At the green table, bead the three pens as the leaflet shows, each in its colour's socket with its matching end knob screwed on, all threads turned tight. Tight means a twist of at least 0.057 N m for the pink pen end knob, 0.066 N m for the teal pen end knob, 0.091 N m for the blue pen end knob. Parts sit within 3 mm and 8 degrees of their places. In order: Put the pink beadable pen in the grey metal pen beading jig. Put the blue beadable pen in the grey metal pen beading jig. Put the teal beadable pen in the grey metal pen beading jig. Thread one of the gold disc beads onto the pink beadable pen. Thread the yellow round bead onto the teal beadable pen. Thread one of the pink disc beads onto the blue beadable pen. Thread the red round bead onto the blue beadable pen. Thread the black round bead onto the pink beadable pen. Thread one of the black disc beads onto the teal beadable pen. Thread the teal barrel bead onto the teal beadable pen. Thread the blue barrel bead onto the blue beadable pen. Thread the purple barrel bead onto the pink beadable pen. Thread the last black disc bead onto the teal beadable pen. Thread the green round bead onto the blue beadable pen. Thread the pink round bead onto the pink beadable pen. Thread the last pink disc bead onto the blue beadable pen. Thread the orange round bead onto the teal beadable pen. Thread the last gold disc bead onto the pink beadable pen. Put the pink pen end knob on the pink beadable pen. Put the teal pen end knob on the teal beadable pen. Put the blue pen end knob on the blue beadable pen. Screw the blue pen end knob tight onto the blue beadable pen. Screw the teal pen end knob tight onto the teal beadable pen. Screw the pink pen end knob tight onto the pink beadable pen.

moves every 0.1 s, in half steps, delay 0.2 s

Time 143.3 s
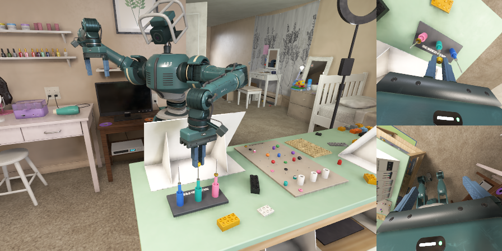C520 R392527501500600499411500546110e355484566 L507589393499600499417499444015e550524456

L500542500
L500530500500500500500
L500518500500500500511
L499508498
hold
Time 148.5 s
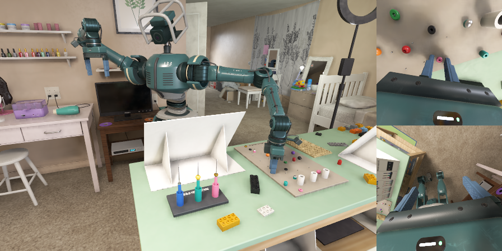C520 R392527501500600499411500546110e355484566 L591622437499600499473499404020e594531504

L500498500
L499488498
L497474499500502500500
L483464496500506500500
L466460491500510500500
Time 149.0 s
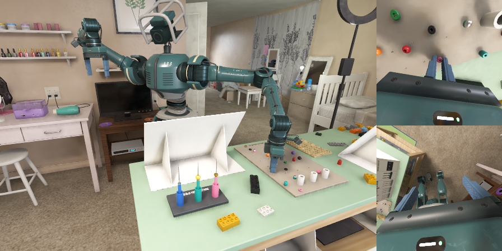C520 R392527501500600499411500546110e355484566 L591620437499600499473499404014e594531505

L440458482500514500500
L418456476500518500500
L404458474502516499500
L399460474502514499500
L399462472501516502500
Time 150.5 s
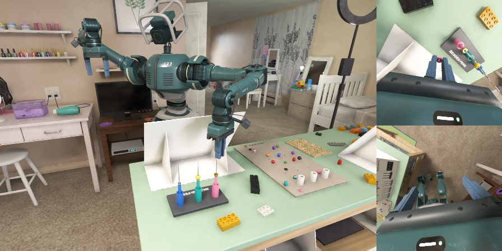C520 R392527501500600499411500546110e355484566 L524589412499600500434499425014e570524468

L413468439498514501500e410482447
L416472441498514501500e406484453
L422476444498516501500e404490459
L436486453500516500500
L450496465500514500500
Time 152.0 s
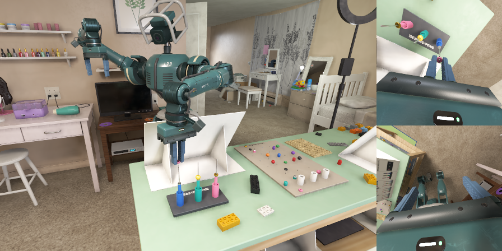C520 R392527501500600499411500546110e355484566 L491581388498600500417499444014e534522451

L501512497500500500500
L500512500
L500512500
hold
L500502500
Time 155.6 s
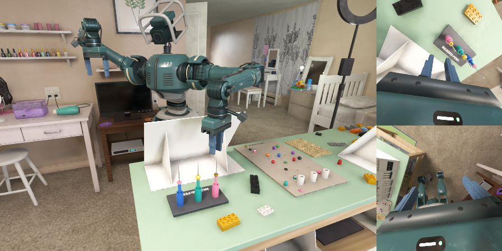C520 R392526501500600499411500546110e355484566 L529584411498600499434498425028e575524472

L597530543502486499500
L597532543502484499500
L596532546500482500500
L593534549500482500500
L592536552500484500500e530516570
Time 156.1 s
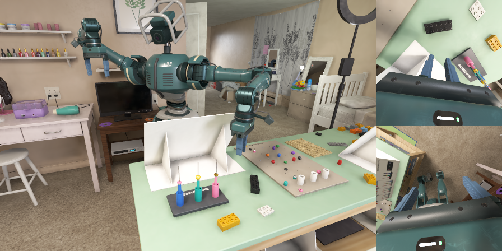C520 R392527501500600499411500546110e355484566 L555592423499600499445499416028e588528491

L590538553502484499500e526520571
L587538556500484500500
L586540559499482498500
L583540560501482497500
L578540560502484499500e510510563
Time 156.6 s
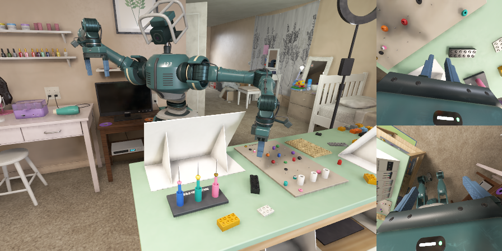C520 R392527501500600499411500546110e355484566 L579602438499600499459498409028e595532511

L573538558500486500500
L561532550500488500500
L546526541500490500500
L529518527500494500500
L517510514500496500500
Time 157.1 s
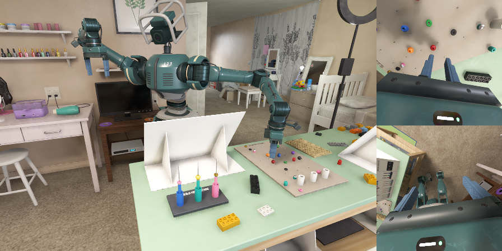C520 R392526501500600499411500546110e355484566 L597611452499600499471499404028e597534524

L509504507
hold
hold
hold
L499512498
L500524500
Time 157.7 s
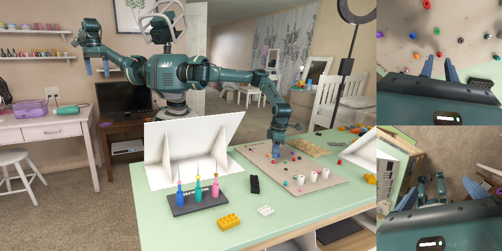C520 R392527501500600499411500546110e355484566 L599613454499600499473499404028e597534526

L500532500e499510492
L498532501
L499526498
L500518500
L499510498
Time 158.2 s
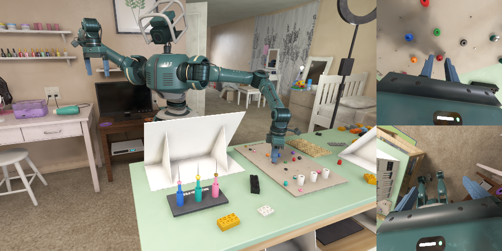C520 R392526501500600499411500546110e355483566 L599620454499600499473499404028e597535524

hold
L500500500
L500498500500500500472
hold
hold
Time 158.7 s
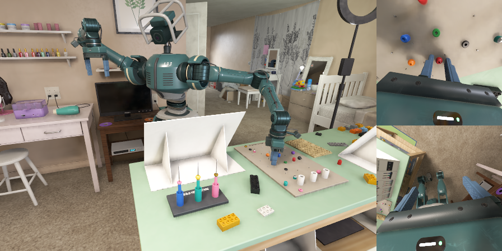C520 R392527501500600499411500546110e355484566 L599621454499600499473499404026e597535523

hold
L500498500
L500486500
L497470499
L484458489500506500500
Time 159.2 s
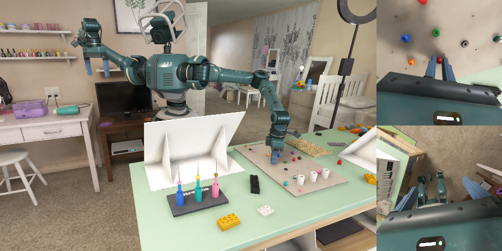C520 R392527501500600499411500546110e355484566 L599620454499600499473499404015e597535524

L467452475502512499500
L448448455502514499500e498496470
L434444443500514500500e495500454
L427444436500514500500e493492444
L425448437500512500500e489490435
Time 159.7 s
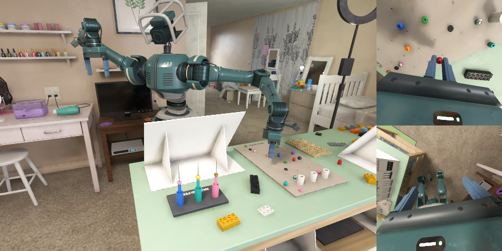C520 R392526501500600499411500546110e355483566 L589607445499600499464499407015e596534519

L422450436500512500500e485490430
L421452434500514500500e480490428
L421454434500516500500
L420454434498516501500
L420458434500516500500
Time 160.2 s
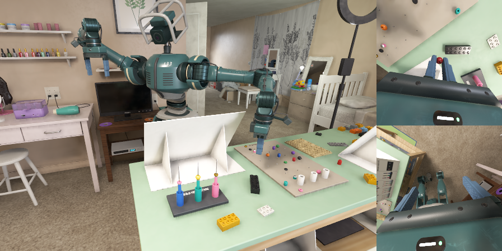C520 R392526501500600499411500546110e355483566 L568593428500600500452499412015e592530499

L420460434500516500500
L415464434501518502500
L415466434498518501500
L413470435498518501500
L410474438498516501500
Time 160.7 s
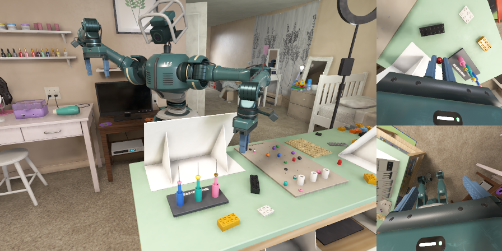C520 R392527501500600499411500546110e355483566 L546583410499600500439499421015e580525478

L406478444500516500500
L402482449500518500500e420482441
L396488456498518501500e419482448
L395494463498516501500
L396502471500514500500
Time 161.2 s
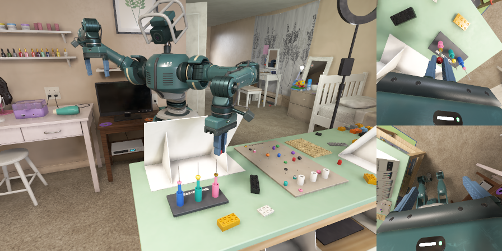C520 R392527501500600499411500546110e355483566 L520577396499600500427499432015e559520461

L396506477500514500500
L410508482498512501500
L428508485498510501500
L452510490500508500500
L472512495500508500500
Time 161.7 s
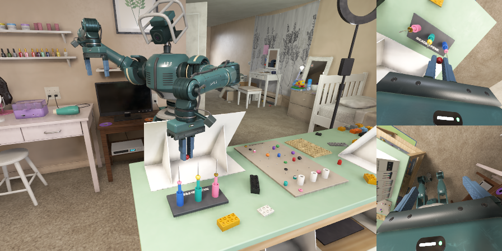C520 R392527501500600499411500546110e355483566 L495579390499600500419499441015e538521452

L488508497
hold
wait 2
L502502499
L503504497
L506506493
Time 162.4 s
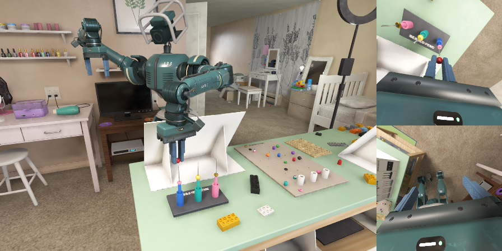C520 R392527501500600499411500546110e355483566 L491580389499600500417499444015e534522451

L503508492
L502510495
L500510500
L500510500
L502510499
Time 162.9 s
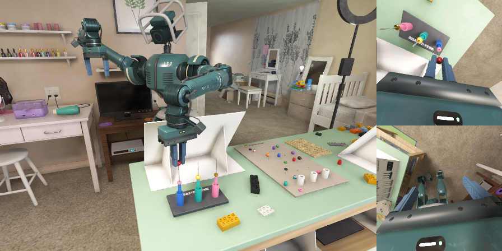C520 R392527501500600499411500546110e355483566 L492583388499600500417499444015e533523451

L500508500
hold
L500500500
hold
L500502500
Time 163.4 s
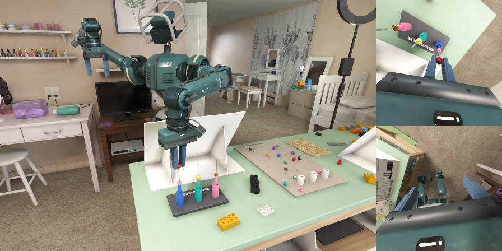C520 R392527501500600499411500546110e355483566 L492584388499600500417499444015e533524451

L500518500
L502536499e498510501
L502550499e496516500
L500552500e496522502
L500542500e496518500
L500524500500500500513
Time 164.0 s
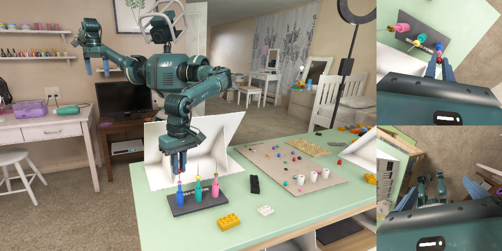C520 R392527501500600499411500546110e355484566 L492593388499600500417499444015e532528451

hold
hold
L499500498
L499496498
L500482500
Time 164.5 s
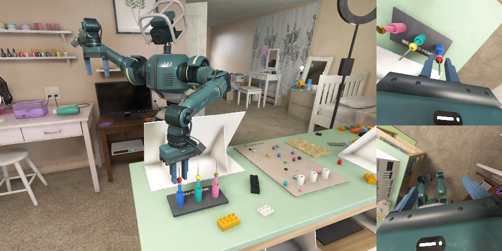C520 R392526501500600499411500546110e355484566 L492597388499600500417499444028e532529450

L500462500
L500438500
L501422502
L509426505
L520444511500496500500
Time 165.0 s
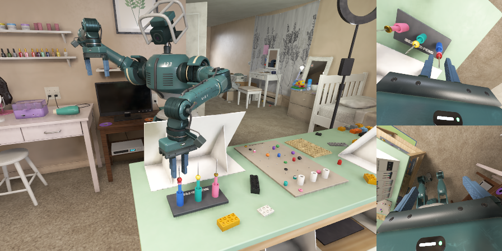C520 R392527501500600499411500546110e355484566 L492587388499600500417499444028e533524451

L540464522500488500500
L562478532500478500500e574484520
L584492542500476500500e592486532
L595506548500476500500
L598516551502478499500
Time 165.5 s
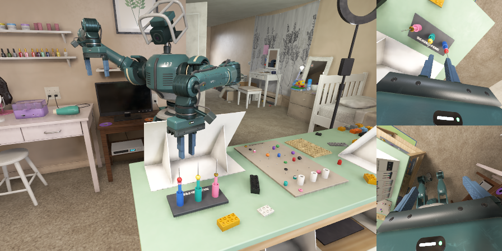C520 R392526501500600499411500546110e355484566 L502575393499600499424499435028e550519456

L596522552502480499500
L596524552500480500500
L598524551501478502500
L598524551503476501500
L596526552502476499500
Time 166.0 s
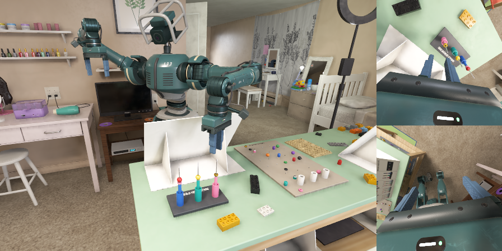C520 R392527501500600499411500546110e355484566 L529580407499600499438498421028e574523472

L596526552501476497500
L598526551500476500500
L598526549500476500500
L596526550502476499500
L596524550502476499500e530524574
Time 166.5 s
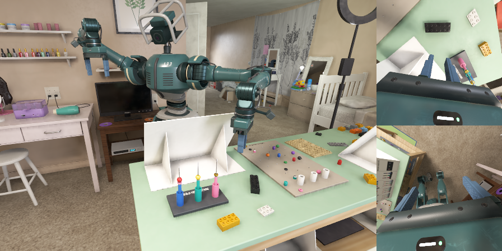C520 R392527501500600499411500546110e355484566 L555587421499600499458499409028e589528492

L598526551500476500500e527524573
L596526552500476500500
L597526554502476499500
L598524549500476500500
L598526549500476500500
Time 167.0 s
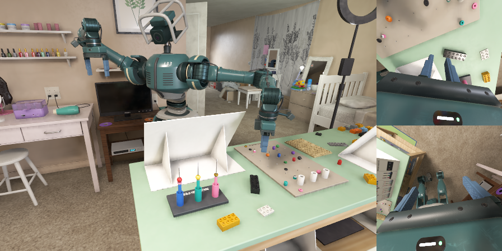C520 R392526501500600499411500546110e355483566 L581594434499600499479499402028e595533511

L598526551500476500500e506514550
L596526552501478497500e504514544
L596526552501480497500e502508536
L596526550500482500500e500510530
L596530550500482500500
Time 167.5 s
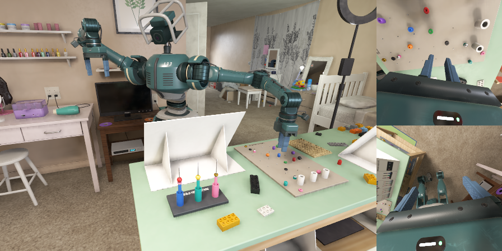C520 R392527501500600499411500546110e355484566 L607601448499600499501499400028e597536523

L590532546500482500500
L576532541499480498500
L559530531499480498500
L537526519499484498500
L519520509502490499500
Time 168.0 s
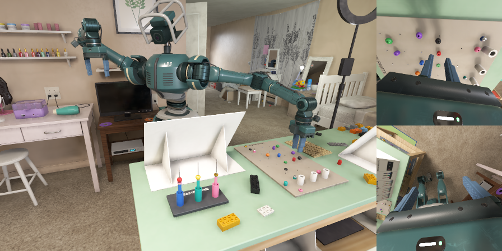C520 R392527501500600499411500546110e355484566 L630609460499600499518499402028e596538526

L508512503
hold
hold
L500500500
L500510500
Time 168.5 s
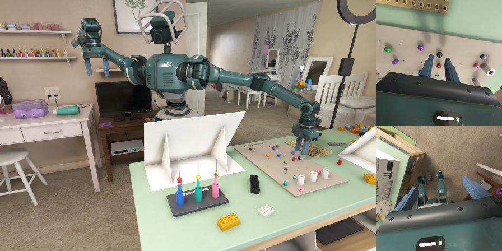C520 R392527501500600499411500546110e355484566 L634613462499600499525500403028e596539525

L500522500
L500532500
L499534498
L500526500
L500516500
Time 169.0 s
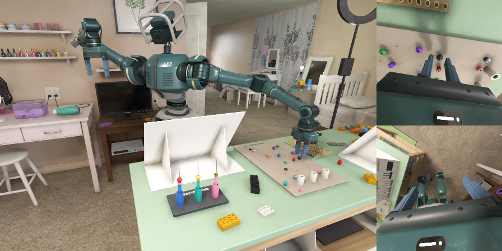C520 R392527501500600499411500546110e355484566 L634619462499600500525500403028e596541523

L500508500
hold
hold
L500500500498500501472
hold
hold
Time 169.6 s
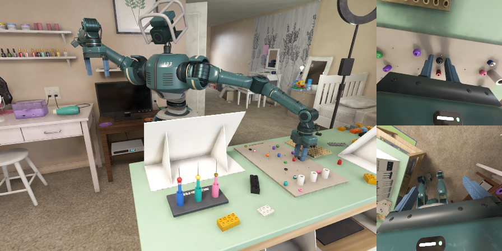C520 R392527501500600499411500546110e355484566 L634621462500600499525499403028e596542522

hold
hold
hold
L500498500
L500488500
L499478498502502499500
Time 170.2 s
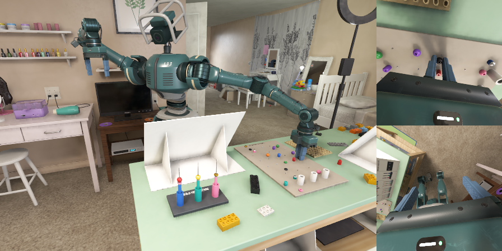C520 R392527501500600499411500546110e355484566 L634621462499600499525499403015e596542523

L489470496502508499500
L477466486500514500500
L455464476500520500500
L434462463500526500500
L419462454500526500500e500492500
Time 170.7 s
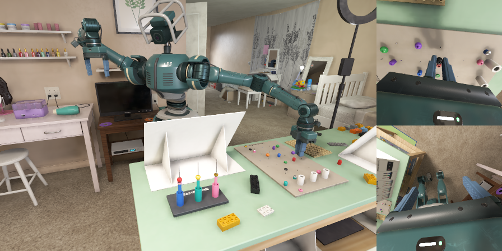C520 R392527501500600499411500546110e355484566 L629613459500600499515499401015e596538525

L413464450500524500500
L411466449501520502500
L411468449501520502500
L411470449500524500500
L409470450500528500500e495496459
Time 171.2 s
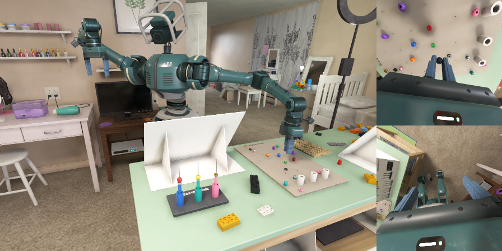C520 R392527501500600499411500546110e355483566 L606604446500600499493499400015e597535520

L409470450501528502500
L411470449499528503500
L411470449498528501500
L411470449500528500500
L411470449500528500500
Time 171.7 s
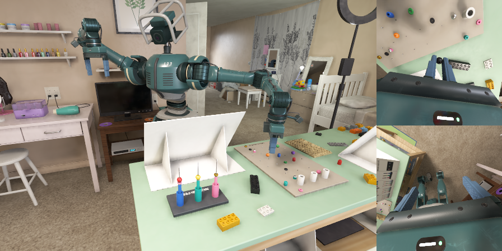C520 R392526501500600499411500546110e355484566 L582595433500600499468499405015e595533508

L411470449501528502500
L411468449501528502500
L411470449500528500500
L411470449498526501500
L409470450498524501500
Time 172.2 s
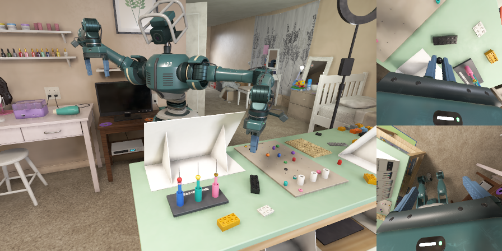C520 R392526501500600499411500546110e355484566 L558587419499600500444500417015e587528489

L409470450500522500500e445474432
L411474449500522500500
L416476451498522501500
L423484457498522501500
L437492464500524500500
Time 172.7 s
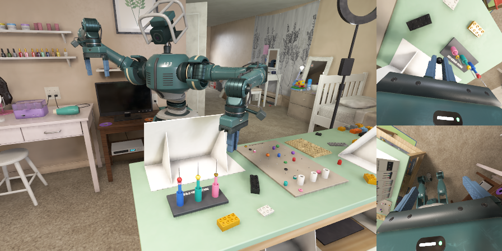C520 R392527501500600499411500546110e355484566 L532579405499600500426499432015e573522471

L451498473500522500500
L471506484498516501500
L486510493498510501500
L497508497
L499502498
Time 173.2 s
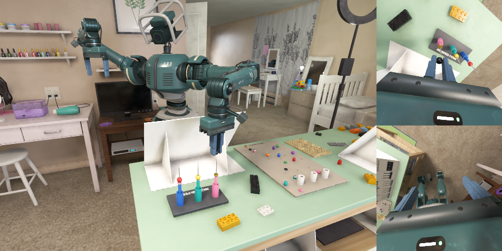C520 R392527501500600499411500546110e355484566 L522580400499600499417499444015e564521464

hold
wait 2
L501504497
L504506494
L505508491
L504508494
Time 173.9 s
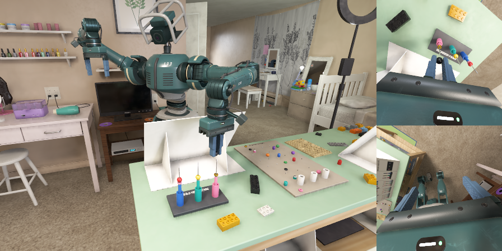C520 R392527501500600499411500546110e355484566 L522581399499600499417499444015e563521463

L503508497
L501510497
L500512500
L500510500
hold
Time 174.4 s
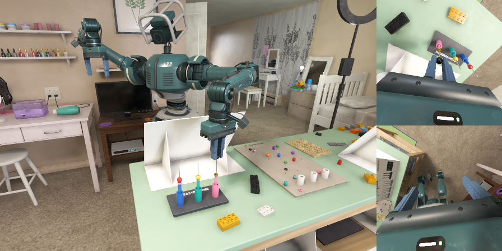C520 R392527501500600499411500546110e355484566 L523583398499600499417499444015e563522463

hold
hold
hold
L498518501
L498536501e493502494
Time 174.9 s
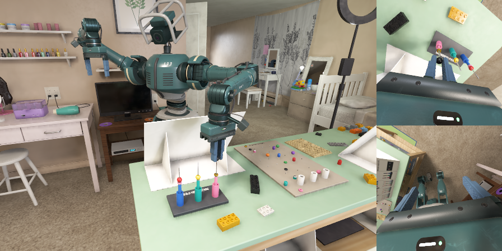C520 R392527501500600499411500546110e355484566 L523584398499600499417499444015e563522463

L500550500e493506494
L500552500500500500500
L501544502
L500526500500500500511
L500510500
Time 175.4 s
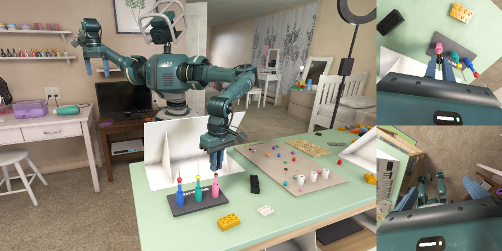C520 R392526501500600499411500546110e355484566 L523596398499600500417499444015e561525462

L500504500
hold
L500496500
L500482500
L500464500
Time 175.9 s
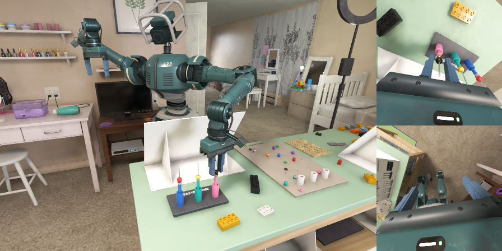C520 R392527501500600499411500546110e355484566 L523597398499600500417499444026e561525462

L500446500
L500436500
L502444499
L505460502500498500500
L522480510500486500500
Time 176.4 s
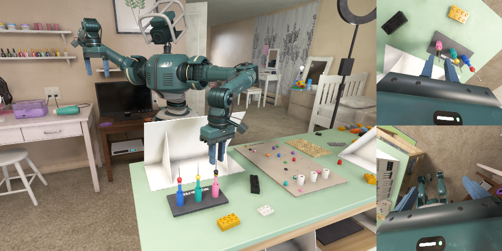C520 R392527501500600499411500546110e355484566 L523584398499600500417499444026e563522463

L542494521500474500500
L567510534500468500500
L584522542500468500500
L594534547502472499500
L597538548502474499500
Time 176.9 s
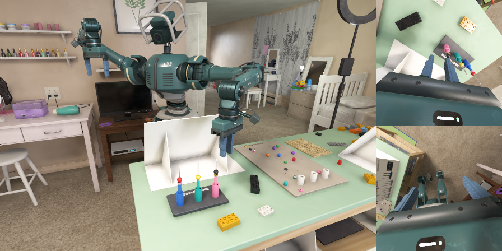C520 R392527501500600499411500546110e355484566 L537583405499600499431499427026e574524471

L597540548500474500500
L595540548500470500500
L595540548500468500500
L594540547500466500500
L596540546502466499500
